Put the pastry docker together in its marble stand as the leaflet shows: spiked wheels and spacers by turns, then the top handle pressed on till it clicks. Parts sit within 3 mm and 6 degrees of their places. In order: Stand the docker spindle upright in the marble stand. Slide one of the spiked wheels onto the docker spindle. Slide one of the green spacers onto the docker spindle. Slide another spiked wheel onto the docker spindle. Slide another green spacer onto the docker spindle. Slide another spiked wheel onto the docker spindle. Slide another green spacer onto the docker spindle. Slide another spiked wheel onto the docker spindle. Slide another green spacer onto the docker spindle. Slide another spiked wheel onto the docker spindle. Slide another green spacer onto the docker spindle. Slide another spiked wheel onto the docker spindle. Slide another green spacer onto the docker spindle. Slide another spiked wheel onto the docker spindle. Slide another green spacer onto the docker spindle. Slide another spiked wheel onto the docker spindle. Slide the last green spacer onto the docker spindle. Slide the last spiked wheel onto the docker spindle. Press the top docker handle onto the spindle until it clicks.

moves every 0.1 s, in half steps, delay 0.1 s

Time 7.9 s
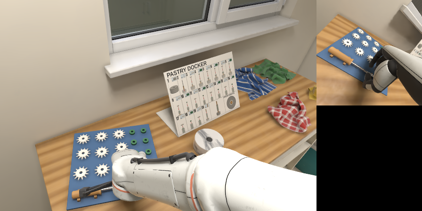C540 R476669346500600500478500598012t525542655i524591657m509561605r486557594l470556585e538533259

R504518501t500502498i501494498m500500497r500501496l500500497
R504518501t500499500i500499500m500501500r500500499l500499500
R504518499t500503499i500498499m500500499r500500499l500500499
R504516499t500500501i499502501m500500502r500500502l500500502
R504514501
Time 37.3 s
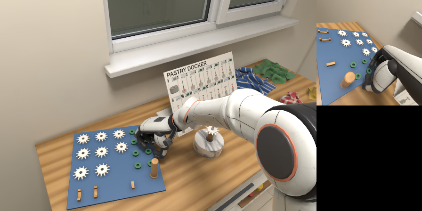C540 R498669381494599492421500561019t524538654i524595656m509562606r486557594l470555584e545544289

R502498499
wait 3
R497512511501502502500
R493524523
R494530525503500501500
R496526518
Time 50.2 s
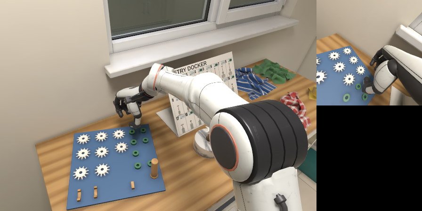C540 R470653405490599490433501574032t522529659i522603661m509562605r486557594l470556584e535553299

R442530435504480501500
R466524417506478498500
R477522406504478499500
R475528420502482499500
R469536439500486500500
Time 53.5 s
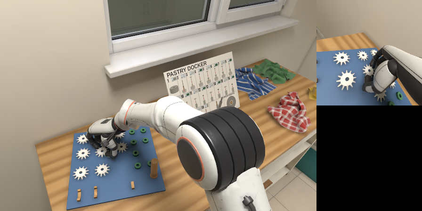C540 R448677385494599491417500556023t523535655i524598656m509561600r486557589l470557580e523558299

Rm500500496r500501496l500501497
Rm500500496r500501496l500501497
Rm500500496r500501496l500501497
R503498497m500501496r500501496l500501497
R504484499
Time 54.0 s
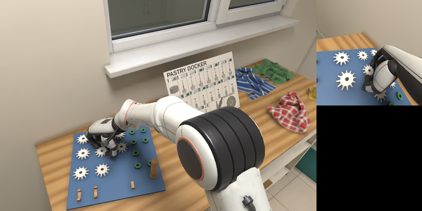C540 R448677385494599492417500556022t524535655i524597655m509561593r486558583l470558575e523558299

R506464500i501494499m500502498r499502498l500501498
R517440501500502500500
R534428501500506500500
R561426505500510500500t501507498m500501499r500502499
R580432507499512498500
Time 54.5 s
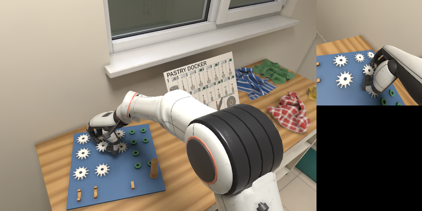C540 R452666385494599492418499558023t524536655i524597656m509563590r486560580l469560572e527552295

R589436508499514498500
R591438508498516501500
R591438508498516501500
R593438507499516498500
R591438508499516498500
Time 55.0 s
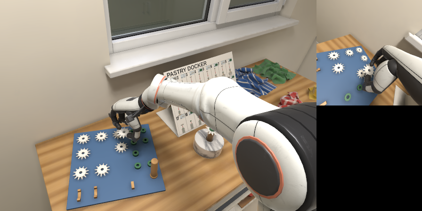C540 R475649388492599493427499569023t524536655i524597657m509564589r486561579l469560572e539542284

R591438508499514498500
R592436509497514497500
R591438508497516497500
R591438508499516498500
R591438508499516498500
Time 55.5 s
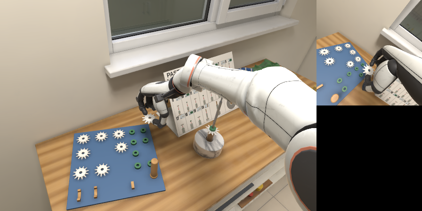C540 R500632391491599494439499579023t524536655i524597657m509564589r486561579l469560572e547537275

R592436509499516498500
R591436508499514498500
R593436507499514498500
R591438508499516498500
R594444509499514498500
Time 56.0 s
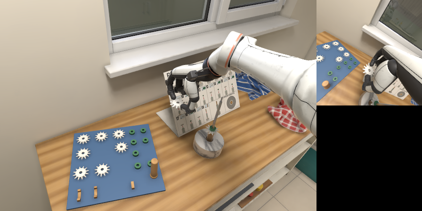C540 R524615393490599496451499587023t524536655i524597657m509564589r486561579l469560572e552534268

R596452508499512498500
R602468510497510499500
R606484509
R602500510
R596504510
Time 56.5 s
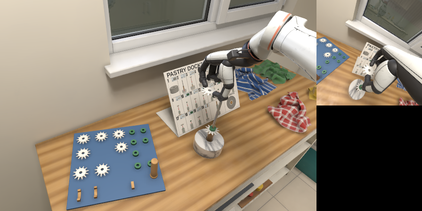C540 R551604397490599496460500592023t524536655i524597657m509564589r486561579l469560572e558535269

R571504506
R549502503
R521500499
R506500498t500505498i500495498
Rt500503499i500497499m500499502r500499501l501499501
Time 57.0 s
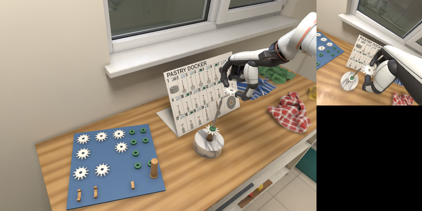C540 R569605399490599496460500592023t524536655i524597657m509564589r486561579l469560572e563537274

Rm500499504r500499503l501499503
Rm500499504r500499504
Rm500499503l501499503
R497498497
R495498497
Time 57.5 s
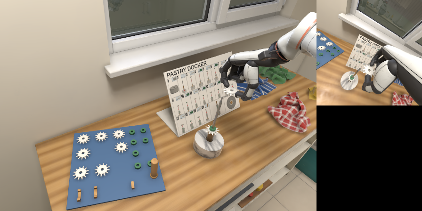C540 R569605399491599496460500592023t523536655i524597657m509562593r486560583l470558576e563537274

hold
Rm500500501r500499501
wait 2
R487500492502502499500
R472502486
R465504482503500497500
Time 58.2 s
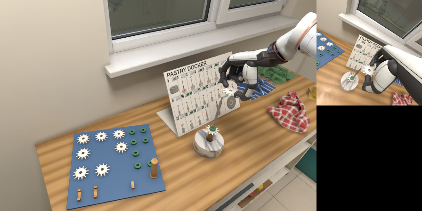C540 R567606398491599496461500592023t523536655i524597657m509562594r486559584l470558576e562537273

R470508485
R482514491
R494518496500502500500
R499522498
R499522498
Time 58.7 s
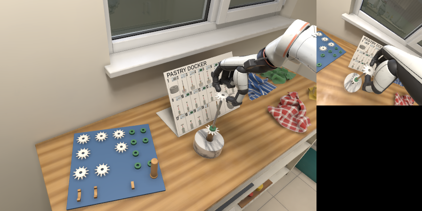C540 R561609396492600498461499592023t523536655i524597657m509562594r486559584l470558576e559535269

R501522497
R501520497
R499512498
hold
Rt501504499i501496499r499500499
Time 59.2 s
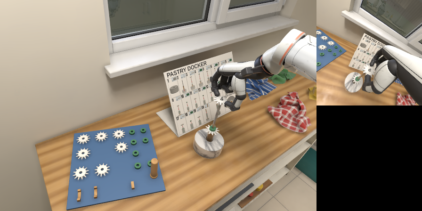C540 R561614396492600498461499592023t524536655i524597656m509562594r486559584l470558576e559535269

Rt501505499m500501498r499501498l500501499
R501504497t501506499i501495499m500501497r500501497l500501498
R501500497t500507498i500494498m500501496r500501497l500501497
R499494498r500501497
R499494496503500501500i501494498m500501498
R499496496504500501500t501505499i501495499
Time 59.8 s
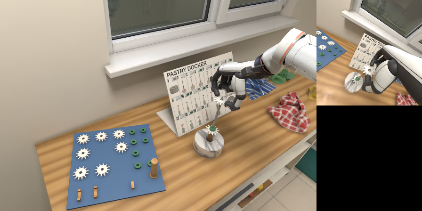C540 R561613396492600498461499592023t524536655i524597656m509564590r486560580l469559573e559535269

R501502496t500503499i500497499m500500501r500500501l501500501
R499506498m500499503r500500502l501499502
Rm500499504r500499503l501499503
R501502497m500499503
hold
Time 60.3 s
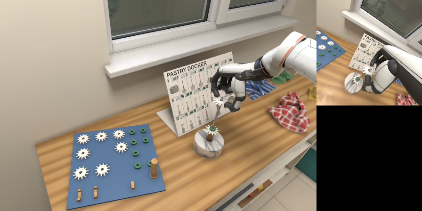C540 R561615395492600499461497592023t523536655i524597656m509563593r486559583l469558575e559535268

hold
R500514500498500507500m500500501r500500501l501500501
R502536499496500514500t500502499i500498499m500500503r500499503l501499502
R504558499492500520500t500500499i500500499m500499508r500497505l500499502
R504568499491500524500t500499500i500502500m500500509r500497506l501497505
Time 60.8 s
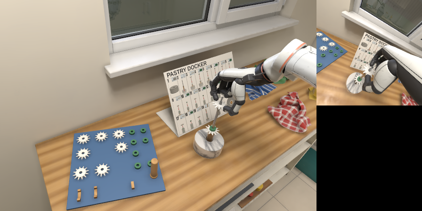C540 R561620395485599497462497592023t523536655i524597656m509563596r486559585l470557577e560536271

R502574499492500522500t500498500m500500508r500498505l501497505
R502570499494500515500
R501570497496500508500r500500503l500500502
R501568497r500501502l500501502
R499552496r500501502
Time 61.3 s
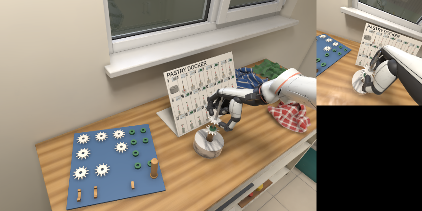C540 R561640395471595490461498592025t523534655i524599656m509562605r486556592l470554583e566541282

R499534498t500498500i500502500l500501502
R499514498t497496505i498505506
Ri498505506
hold
Rt500499502
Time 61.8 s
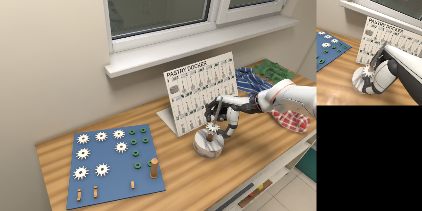C540 R561647395471595491462497592032t520529659i522605662m509562605r486557594l469555585e567543285

R499498498
Rt501499501
hold
hold
R511486503
R526476508
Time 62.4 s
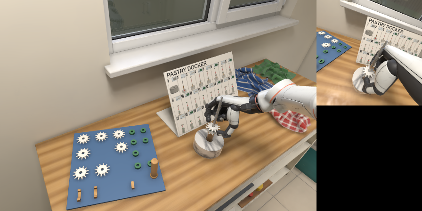C540 R561647395471595491462498592034t522528661i522605662m509562605r486557594l470555585e567543285

R540474518
R544476530500498500500t501503496i501497495
R520478540502492499500t502505494i502495494
R484478547502484499500
R453476560501478497500t501503497i501496498
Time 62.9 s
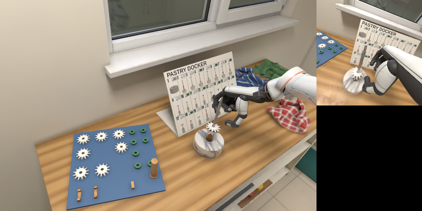C540 R568640404472595490457497590028t523532656i523600657m509562605r486557594l470555585e571546290

R435474566501478497500i500495500
R422472562503480497500t500502500
R417470547503488497500t500502500
R415472518504502494500
R415476491506516492500t500503499i500497499m500500499r500500499l501500499
